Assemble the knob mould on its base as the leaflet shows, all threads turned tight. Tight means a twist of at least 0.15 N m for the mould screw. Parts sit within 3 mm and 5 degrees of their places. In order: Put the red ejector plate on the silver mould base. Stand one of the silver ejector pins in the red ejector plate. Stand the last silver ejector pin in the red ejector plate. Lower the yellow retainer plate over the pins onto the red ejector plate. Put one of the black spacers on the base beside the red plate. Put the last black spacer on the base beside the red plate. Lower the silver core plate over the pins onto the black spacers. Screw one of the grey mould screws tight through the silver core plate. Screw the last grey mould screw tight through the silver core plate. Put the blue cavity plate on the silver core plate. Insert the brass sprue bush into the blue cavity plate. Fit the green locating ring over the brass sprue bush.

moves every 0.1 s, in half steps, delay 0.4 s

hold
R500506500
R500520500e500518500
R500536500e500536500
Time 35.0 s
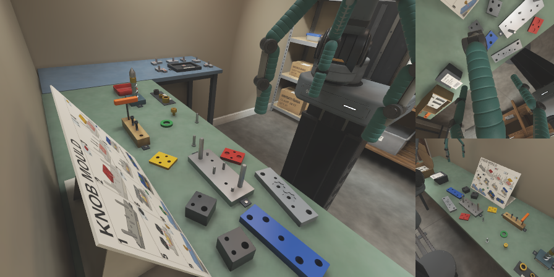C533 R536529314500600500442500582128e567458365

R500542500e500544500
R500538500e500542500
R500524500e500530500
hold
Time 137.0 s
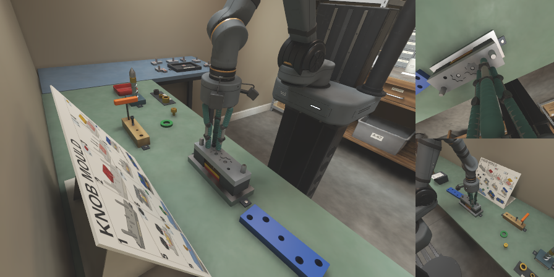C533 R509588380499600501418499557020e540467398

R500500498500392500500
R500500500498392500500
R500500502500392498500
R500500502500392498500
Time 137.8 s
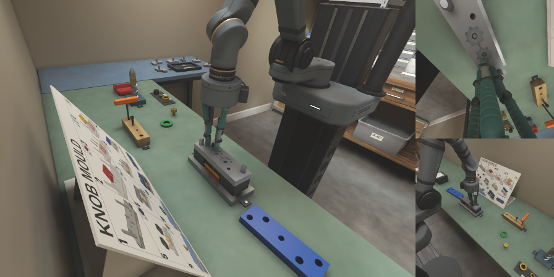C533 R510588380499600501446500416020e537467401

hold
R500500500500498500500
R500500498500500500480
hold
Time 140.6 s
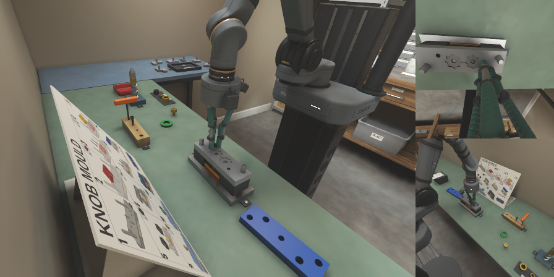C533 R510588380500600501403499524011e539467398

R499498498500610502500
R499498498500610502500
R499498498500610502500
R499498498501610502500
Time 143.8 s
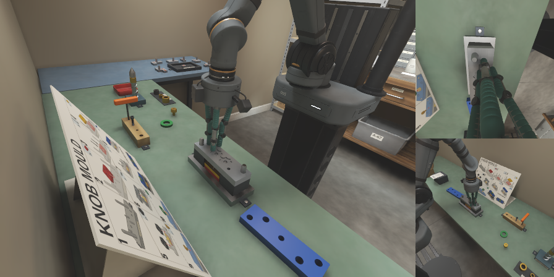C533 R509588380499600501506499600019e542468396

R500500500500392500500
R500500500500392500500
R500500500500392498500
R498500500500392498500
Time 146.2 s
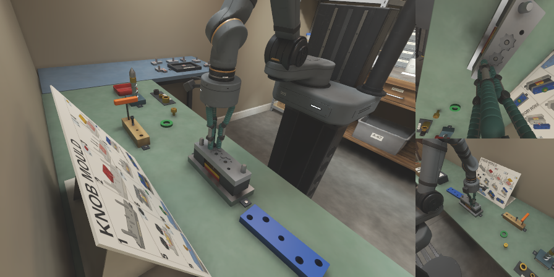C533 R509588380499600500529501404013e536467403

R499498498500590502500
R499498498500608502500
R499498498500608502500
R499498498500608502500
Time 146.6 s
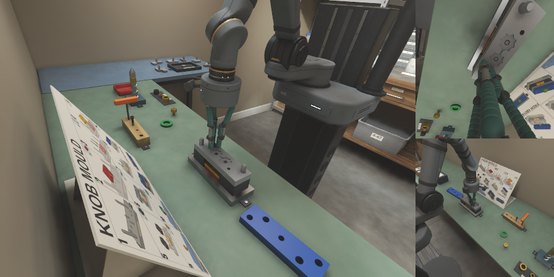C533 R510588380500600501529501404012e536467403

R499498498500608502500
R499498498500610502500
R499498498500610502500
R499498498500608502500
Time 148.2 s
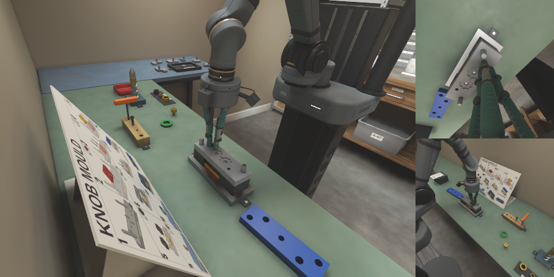C533 R510588380500600501470499596011e541468397

R499498498501610502500
R499498498500608502500
R499498498500608502500
R499498498500608502500
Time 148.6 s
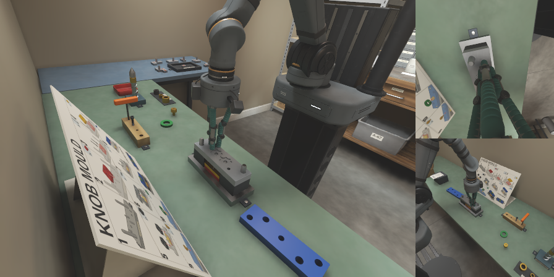C533 R510588380500600500548500588011e542468396

R499498498500608502500
R499498498500608502500
R499498498500602502510
R499498498500564502508
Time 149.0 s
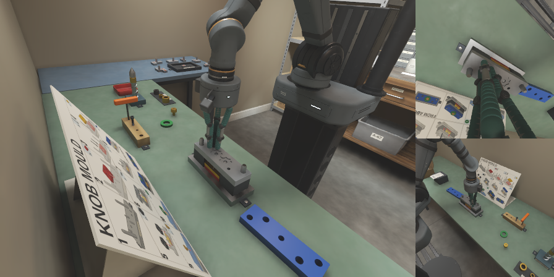C533 R510588380500600501597500526011e544469395

hold
hold
R500500500500492500500
R502500500500456498500
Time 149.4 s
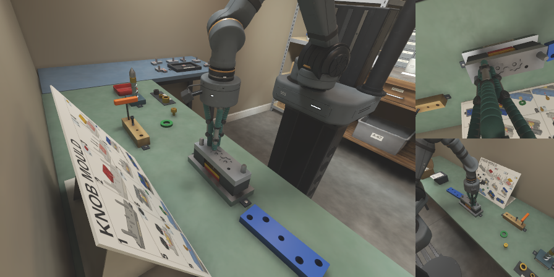C533 R509588380500600500587500450012e546470394

R502500500500416498500
R500500500500394500500
R500500500500392500500
R500500500500392500500
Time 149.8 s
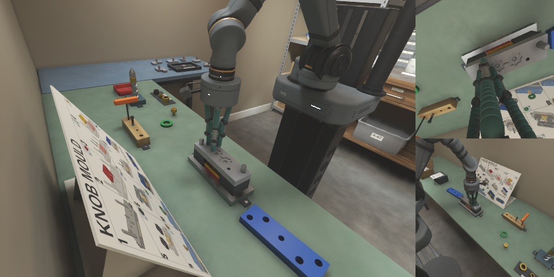C533 R509588380499600500582501443019e546470394

R500502500500392500500
R500500500500392498500e498500501
R501500502500392498500
R500500500500390500500
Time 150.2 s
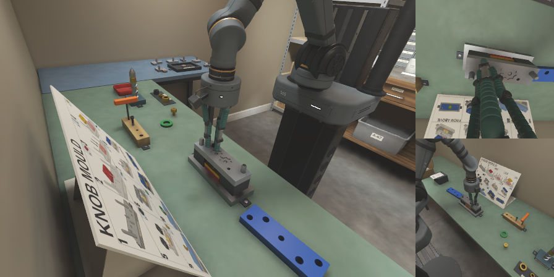C533 R509588380500600500600500509019e545469394

R498500500500392500500
R500500500500392498500
R500500500500392498500
R500500500500392498500
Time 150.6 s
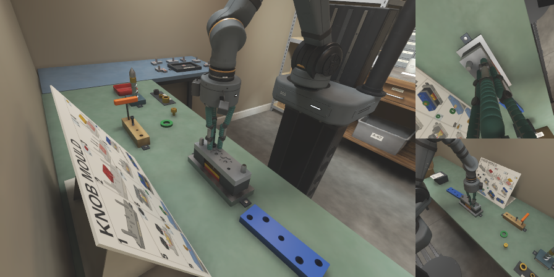C533 R510588380500600501563500578019e544469395

R500500500500392498500
R500500500500392498500
R500500500499392498500
R500500500499392498500
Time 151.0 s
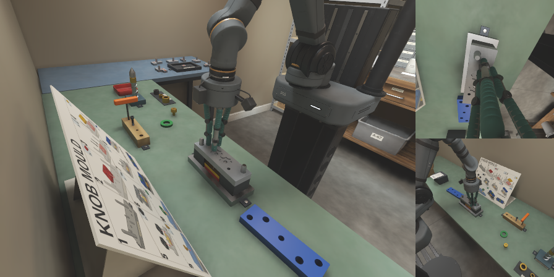C533 R509588380499600501488499599019e542468396

R500500502500390500500
R500500500500390500500
R500500500500392498500
R500500500500392498500
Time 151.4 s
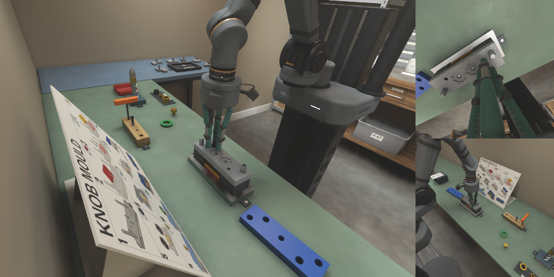C533 R510588380499600501420499560019e540467398

R498500500500392498500
R500500500500392498500
R500500500500392500500
R500500500498392500500
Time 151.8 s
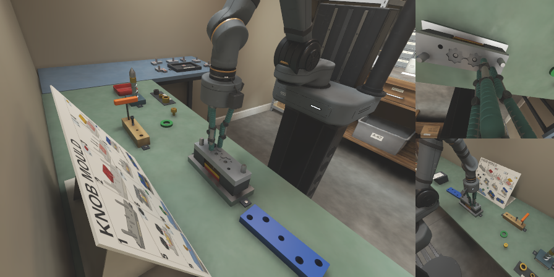C533 R510588380499600501401499484019e539467399

R500500500500392498500
R500500500500392498500
R500500500500400498500
R500500500500436500500
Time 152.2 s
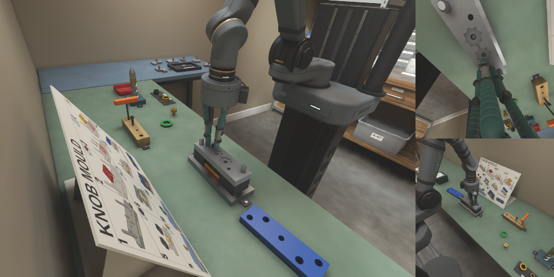C533 R509588380499600501443500418019e537467401

hold
hold
R500500500498500500480
hold
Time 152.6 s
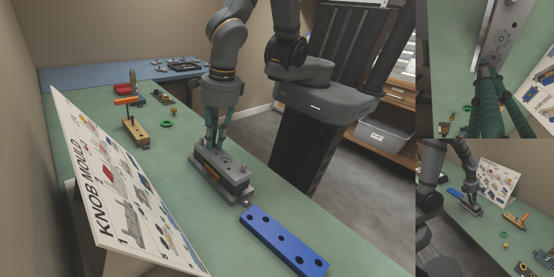C533 R509588380499600501518501402019e536467404

hold
hold
hold
hold
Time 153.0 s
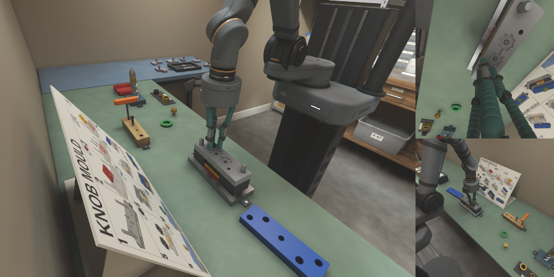C533 R509588380499600500528501404019e536467404

hold
hold
hold
hold
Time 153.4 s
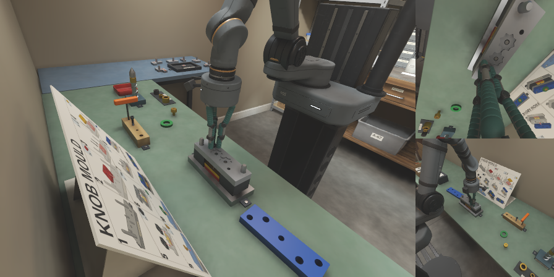C533 R510588380499600500528500404012e536467404

R499500498500546500500
R499500498500590500500
R499500498500608500500
R499500498500608502500e510498484
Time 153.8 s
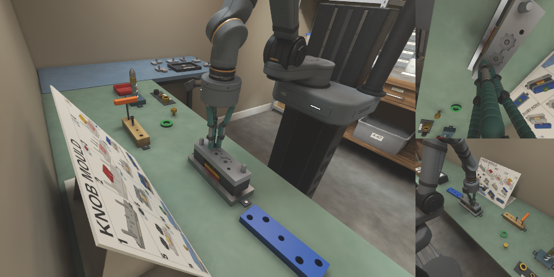C533 R510588380499600500528500404011e536467404

R499500498500610502500
R499500498500610502500
R499500498500610500500
R499500498500610500500
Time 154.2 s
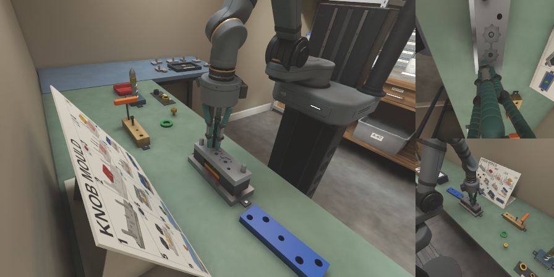C533 R510588380500600500468500405011e536467403

R499500498500610502500
R499500498500608502500
R499500498500610502500
R499500498500610502500
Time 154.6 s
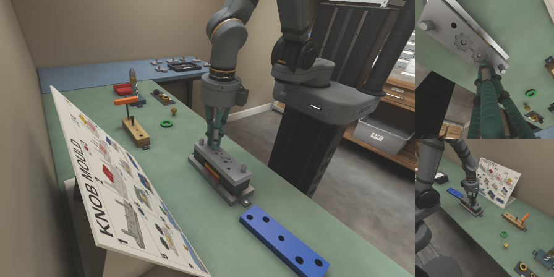C533 R510588380500600501409500457011e538467400

R499500498500610502500
R499500498500610502500
R499500498500610502500
R500500500500500500500
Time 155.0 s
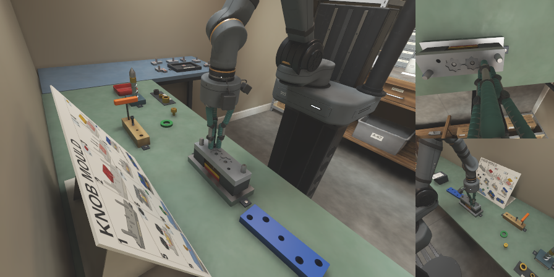C533 R510588380500600501406499535011e539467398

hold
hold
hold
hold
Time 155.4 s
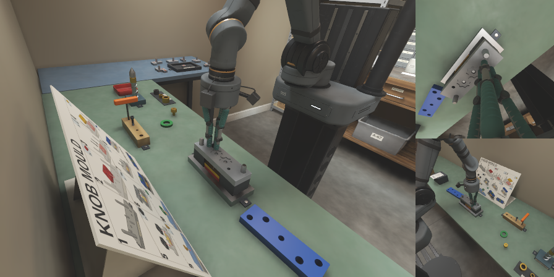C533 R510588380500600501452499588011e541468397

R500500500500506500500
R500500500500530500500
R500500500500556500500
R500500500500568502500
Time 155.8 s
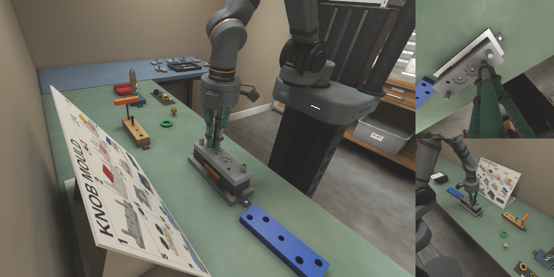C533 R510588380500600501434499575011e540467397

R500500500500566502500
R500500500500542500500
R500500500500518500500
hold
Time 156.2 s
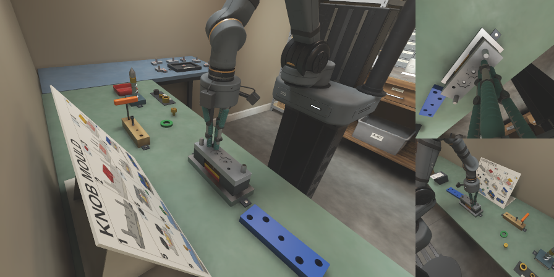C533 R510588380500600501457499590011e541468397

hold
R500500500500500500510
R500500500500500500509
hold
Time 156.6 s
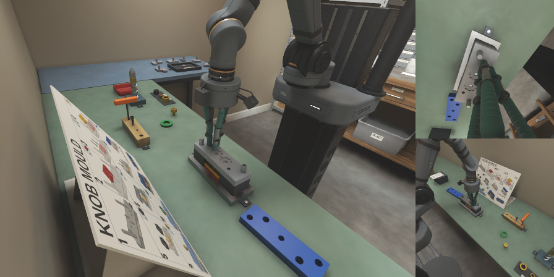C533 R510588380500600501481499598012e541468396

hold
R500498498500500500507
R500476500500498500500
R493452502500496500500
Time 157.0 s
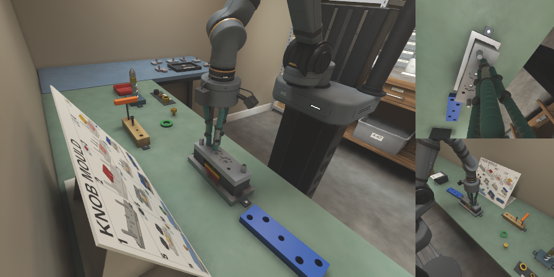C533 R510588380500600501481499598020e541468397

R468448519500490500500
R438462534500482500500
R416482547500478498500
R409496551500476498500
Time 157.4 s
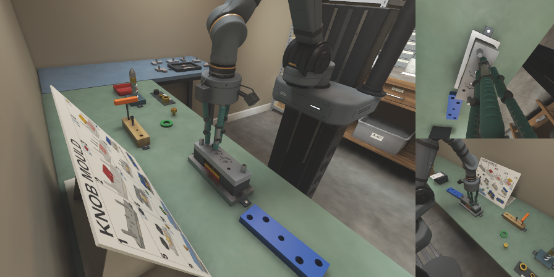C533 R509585380500600501480499598028e543467397

R408500553500472500500
R409500551500472500500
R409500551498472501500
R406500553498470501500
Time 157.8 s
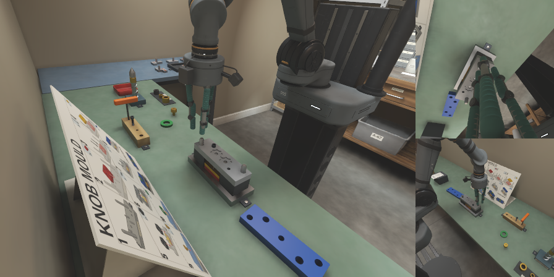C533 R496578388500600501468499595028e540466404

R408500553500470502500
R409500551500472502500
R409500549500472502500
R407500551500472500500
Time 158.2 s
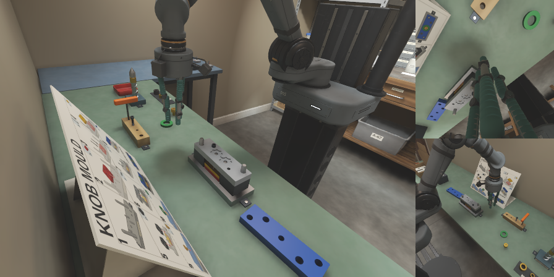C533 R476578399500600500448500586028e525471411

R409500551500474500500
R414502548498476501500
R426510539497480503500
R441518531499484504500
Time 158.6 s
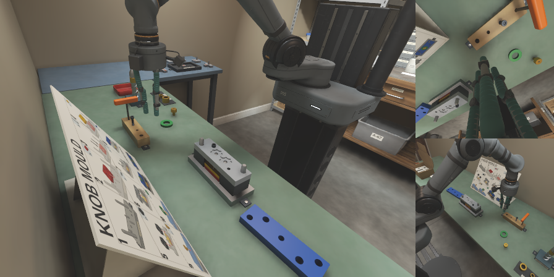C533 R457578410500600501431500573028e511479419

R463528517500490502500
R484534508
R496524501500498502500
hold
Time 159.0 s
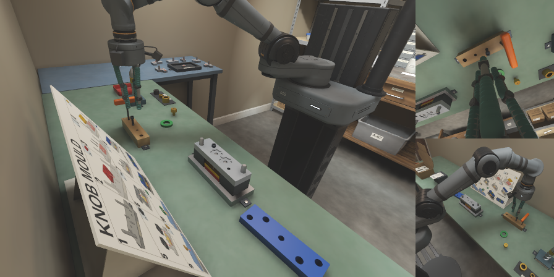C533 R440579420501600500420501560028e498492427

hold
hold
R500518498
R501536496
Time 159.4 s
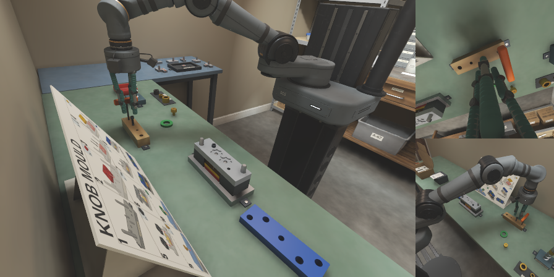C533 R437585421501600500418501557028e493499429

R500540498
R500532500
R500516500
hold
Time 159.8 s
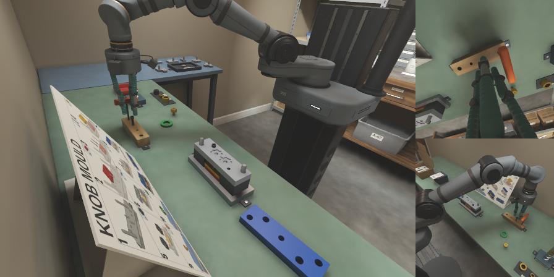C533 R437587421500600500418500557028e494499429

hold
R500500500500500500472
hold
hold
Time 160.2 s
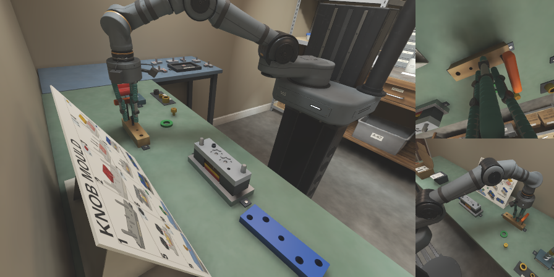C533 R437592421500600500418500557028e493501428

hold
hold
hold
hold
hold
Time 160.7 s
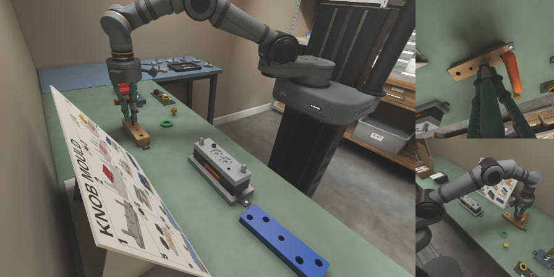C533 R437592421500600500418500557013e493501428

hold
hold
R500472500
R505444497
